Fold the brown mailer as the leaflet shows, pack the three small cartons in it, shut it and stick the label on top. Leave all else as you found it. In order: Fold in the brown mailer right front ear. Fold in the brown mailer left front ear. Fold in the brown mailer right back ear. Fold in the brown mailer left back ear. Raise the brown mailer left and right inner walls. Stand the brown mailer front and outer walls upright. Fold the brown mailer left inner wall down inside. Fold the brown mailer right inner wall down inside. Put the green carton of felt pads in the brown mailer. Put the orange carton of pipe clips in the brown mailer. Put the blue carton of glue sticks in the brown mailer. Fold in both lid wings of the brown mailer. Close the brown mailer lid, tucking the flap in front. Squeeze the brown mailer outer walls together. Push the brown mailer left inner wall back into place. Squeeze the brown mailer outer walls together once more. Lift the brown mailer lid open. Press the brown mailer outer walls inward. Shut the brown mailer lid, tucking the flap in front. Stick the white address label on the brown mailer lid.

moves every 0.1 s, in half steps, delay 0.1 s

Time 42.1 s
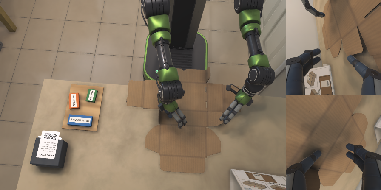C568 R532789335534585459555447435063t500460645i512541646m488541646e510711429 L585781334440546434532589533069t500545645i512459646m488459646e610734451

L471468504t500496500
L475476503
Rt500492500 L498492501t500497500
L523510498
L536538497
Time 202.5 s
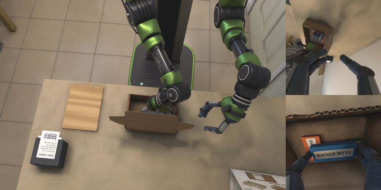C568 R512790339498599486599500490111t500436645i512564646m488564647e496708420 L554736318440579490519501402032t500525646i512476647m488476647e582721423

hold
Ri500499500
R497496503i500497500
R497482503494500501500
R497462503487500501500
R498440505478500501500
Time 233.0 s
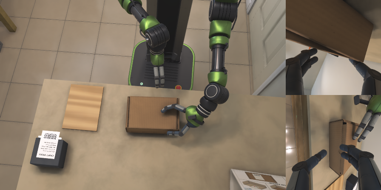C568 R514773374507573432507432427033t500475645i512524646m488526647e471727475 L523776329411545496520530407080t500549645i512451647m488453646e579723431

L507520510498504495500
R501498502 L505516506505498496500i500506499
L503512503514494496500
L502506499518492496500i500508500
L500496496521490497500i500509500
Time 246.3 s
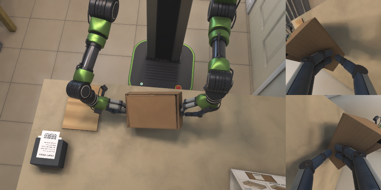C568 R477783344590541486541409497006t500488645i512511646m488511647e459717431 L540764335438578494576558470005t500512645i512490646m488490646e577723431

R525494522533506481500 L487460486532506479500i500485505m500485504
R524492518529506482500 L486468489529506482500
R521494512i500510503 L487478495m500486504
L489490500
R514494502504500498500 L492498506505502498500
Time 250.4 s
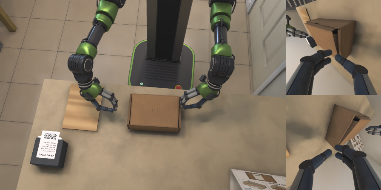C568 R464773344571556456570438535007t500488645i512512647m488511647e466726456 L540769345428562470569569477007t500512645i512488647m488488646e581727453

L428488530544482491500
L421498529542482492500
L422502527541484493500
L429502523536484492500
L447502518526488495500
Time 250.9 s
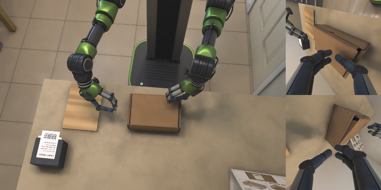C568 R463772344571555456570438535006t500488645i512512647m488511647e466726456 L525767351435574481574567508007t500512645i512488647m488488646e577726443

L470500511516494497500
hold
hold
hold
hold
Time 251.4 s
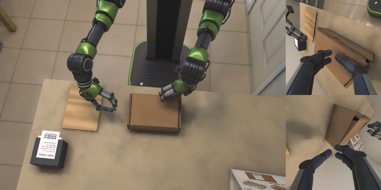C568 R463772344571555456570438535006t500488645i512512647m488511647e466726456 L520768353438577486575564517007t500512645i512488647m488488646e574725438

hold
L500514504t500496500i500504500m500504500
L499530507500498500500i500505500m500505500
L500542509t500496500i500505500m500505500
L500544509t500496500i500505500m500505500
L500540509498498501500t500497499i500503499m500503499
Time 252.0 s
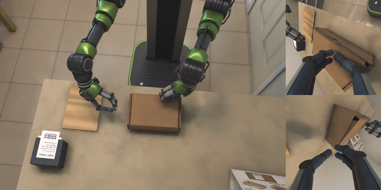C568 R463773344571555456570438535006t500488645i512512647m488511647e466726456 L520772354438577486575564518000t500509645i512492647m488492647e574725439

L500538509t500494498i500507497m500507497
L497530508t500493496i500512494m500512494
Lt500497499i500512496m500510496
Lt500502501i500509497m500506497
Lt500504503i500507499m500503499
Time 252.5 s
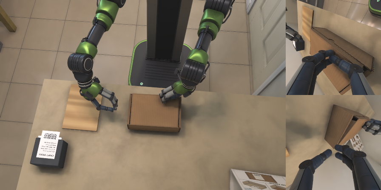C568 R464772344571555456570438535006t500488645i512512647m488511647e466725456 L520775354437576484574565518000t500498641i512491646m488495646e575725440

hold
R500500500
R505500511502506499500 L494512507t500505503
R513500529506518495500 L494488507t500509503i500503499m500500499
R522500549509530491500 L509468505502504499500t500513504i500499500m500497500
R528500562512538488500 L533452500499514503500t500514504i500496500m500495500
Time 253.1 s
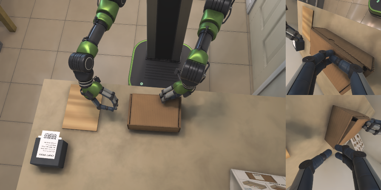C568 R464773345569555454571437532006t500488645i512512647m488511647e467726458 L520774354437576484574565518000t500499641i512492647m488493647e575725440

R534496570512540488500 L566456494499526507500t500511503
R537496571514542487500 L593476491499534512500t500505501
R539498566514542487500 L602502487500538513500t500501501i500499500m500499500
R540500559514542487500 L598522484499538512500
R542502553514542487500 L573536487498530510500
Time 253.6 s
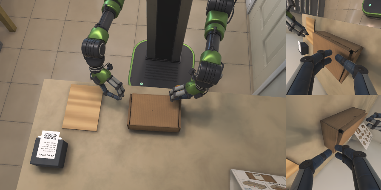C568 R471772358559555441571429505006t500488645i512512647m488511647e473727476 L533768353431572496572569505007t500513645i512489647m488489647e577725438

R544502548514542487500 L541546493
R550502543514542487500 L513548500
R556500536514542487500 L502544504
R562500529514542487500 L499536503
R565502521514544487500 L498530501
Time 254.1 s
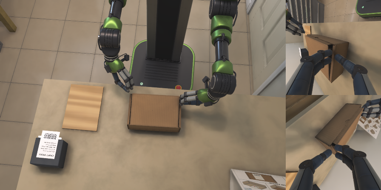C568 R480773367544557430561424477006t500488645i512512647m488511647e473726489 L542777351428569505569572495007t500512646i512489647m488489647e579725435

R568504515515544489500 L498522501
R571504512515542489500 Li500502500
R574504508514542487500 Lm500504499
R575506505514542487500 L496512502501500497500i500505499
R576508503514542487500 Li500507499m500506499
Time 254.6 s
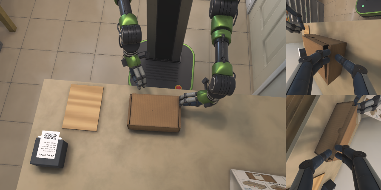C568 R495773371526561425543424452006t500488645i512512647m488511647e469726488 L542780351427569505568573495011t500512646i512484647m488484647e579724435

R576510498514542487500 Lm500507499
R580512497514542487500 Li500508498m500508498
R581512494514542487500 Li500509498m500509498
R582514491514540487500 Li500510498m500509498
R578514489514538487500 Li500510498m500510498
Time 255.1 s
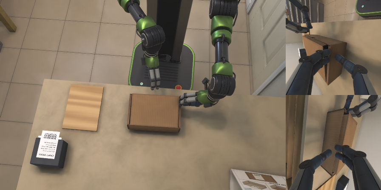C568 R511776371508567426519426435006t500488645i512512647m488511647e470727477 L542780351427569505568573495010t500512646i512485647m488485647e579724435

R569512488513534490500 Li500511497m500510497
R559510491511530491500 Lm500511497
R541508494507522492500 Li500511497
R525504497 Li500512497m500511497
Lm500512496
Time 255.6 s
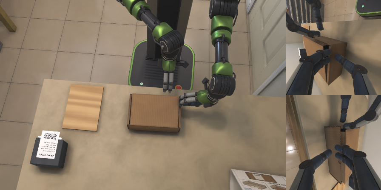C568 R524779369496572431497431428006t500488645i512512647m488511647e477727465 L542780351427569505568573495009t500512646i512486647m488486647e579724435

R502500499 Li500513496
Lm500512496
Li500513496m500512496
Li500513496m500512496
hold
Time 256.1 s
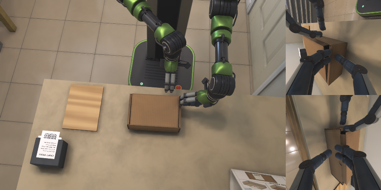C568 R526779369495573432495431427006t500488645i512512647m488511647e478727464 L541779351427569505568573495008t500512646i512487647m488487647e579724435

R499502498 Lm500513496
Li500513495m500513495
hold
R501502497 Li500513495
hold
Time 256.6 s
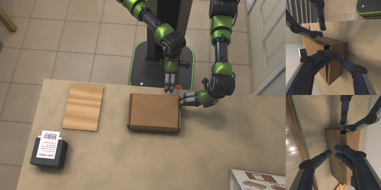C568 R525779368495573432495431427006t500488645i512512647m488511647e478727464 L541779351427569505568573495007t500512646i512488647m488488647e579724435

Li500513496
hold
R501498497
R500496487
R500496476
R499498470
R498498470
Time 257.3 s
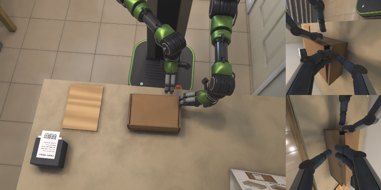C568 R526779367495573432495432427006t500488645i512512647m488511647e478726463 L541779351427569505568573495007t500512646i512488647m488488647e579724435

R499494478
R499488487 Li500514495
R500482489498502501500
R499478492i500503501m500503501
R499472492496502500500 Lm500513495
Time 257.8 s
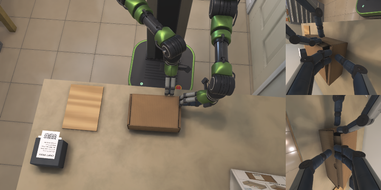C568 R525777363495573432495431427004t500488645i512509646m488509646e480726460 L541779351427569505568573495007t500512646i512488647m488488647e579724435

R499468492496500500500i500504501m500504501
R500462489496500500500
R500460487496500500500i500504501m500504501
R500458487494500501500m500502500
R500460487i500499500m500499500
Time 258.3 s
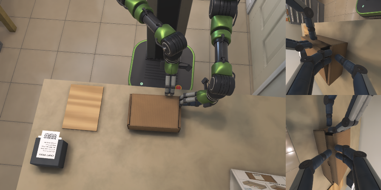C568 R525770361495571430494429429007t500488645i512512647m488512647e480726460 L541779351427569505568573495007t500512646i512488647m488488646e579724435

R500460487496500502500
R499464487496500502500 Li500514495
R500476489 Lm500513496
R499488494
hold
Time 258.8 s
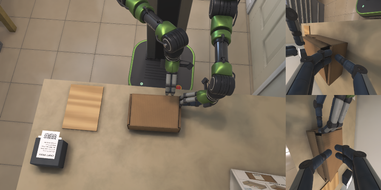C568 R525762359494569427495427432007t500488645i512511647m488511647e481726458 L541779351427568505568573495007t500512646i512488647m488488646e579724435

hold
hold
R500506515494500501500t500492500i500508500m500508500
R502514530489500500500t500487500i500512500m500512500 Lm500513495
R503530531481500502500t500489500i500511500m500511500
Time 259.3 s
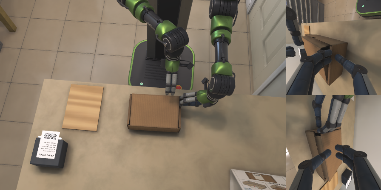C568 R525762359494567426495426433013t500484645i512515647m488515647e481726459 L541779351427568505568573494007t500512646i512488647m488489647e579724435

R505542520476500500500
R503546501478500501500
R501540484483500501500 Li500514495
R500530476489500500500
R500520471
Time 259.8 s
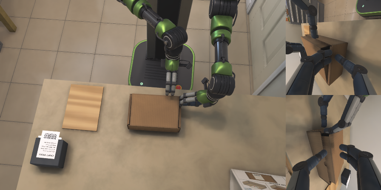C568 R526770361493556418496417444031t500475645i512523647m488523647e477727466 L541779351427569505568573495007t500512646i512489647m488489647e579724435

R499512470
R498506470
R498498477
R498492481
R499484483502500499500
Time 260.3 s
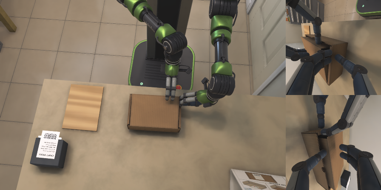C568 R525771357493555417496417445032t500474645i512523647m488523647e478726463 L541779351427569505568573494006t500512646i512489647m488489647e579724435

R500478485
R500472485504500500500t500503500
R498468486504500500500
R500464485504500500500t500507499
R500462485504500500500t500507499 Lm500512496
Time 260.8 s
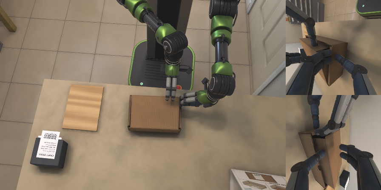C568 R525767355494558419496419442036t500470646i512523647m488523647e480726461 L541779351427568505568573495006t500512646i512489647m488489647e579724435

R499460483504500498500t500509499 Lm500512495
R499462483504500498500
R498464486t500508499
R499468487503500501500t500507499 Li500514494
R500478489t500505499
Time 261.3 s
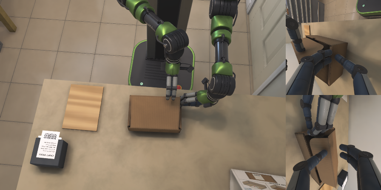C568 R525759353494561421495421439029t500478646i512523647m488523647e482725457 L541779351427568504568573495006t500512646i512489647m488489647e579724435

Rt500503499
Rt500501499
Rt500499500 Lm500511496
Rt500498500
Rt500497501
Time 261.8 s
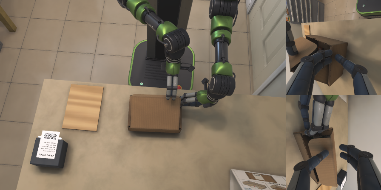C568 R525757352494562421496421439027t500479644i512523647m488523647e482725456 L541779351427568504568573495006t500512646i512489646m488489646e579724435

R497502508t500507501i500491500m500491500 L501514506m500510496
R493502527t500500501i500498499m500497499 L503510507
R479504551498496501500t500508497i500492497m500491497 L507504506501500497500
R458504572497490503500t500517493i500485495m500485495 L511498506498500496500i500513495
R433506579494480507500t500523489i500481493m500481493 L515494504493500499500
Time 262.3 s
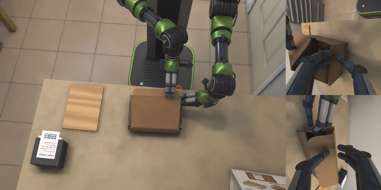C568 R523758357495561421496421439015t500485644i512517645m488516645e480726459 L542779351427568505568573495006t500512646i512490646m488490646e579725435

R408504573492470510500t500517492i500485495m500486495 L519492502487500500500
R391506556491462513500t500510496i500490497m500490497 L521492502481502502500i500508497m500505498
R387508541490460516500t500487508i500509505m500509505 L522494499477502504500i500505498m500503498
R393510525490458516500t500489507i500507504m500507504 L521498497477502504500t500499499i500503498m500499500
R403512513489458518500t500490506i500506504 L520500495477500504500i500502499m500496502
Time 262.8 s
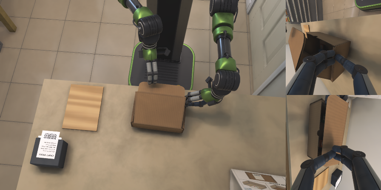C568 R504759369509557418517418445000t500495642i512508644m488508644e468727481 L546778350426568498567573486000t500513646i512495645m488498643e580726440

R413514502490458518500t500499500i500499500m500499500 L517504494476500504500i500501499m500494502
R423518495492456517500t500498501i500501501m500501501 L516506493476500504500i500500499m500493503
R429520488490456516500i500500501m500500501 L514508492476500504500i500500499m500494502
R433520484488458517500t500498501i500501501m500501501 L511510491477500504500i500501499
R434522481485458516500 L508514488478500505500i500503499
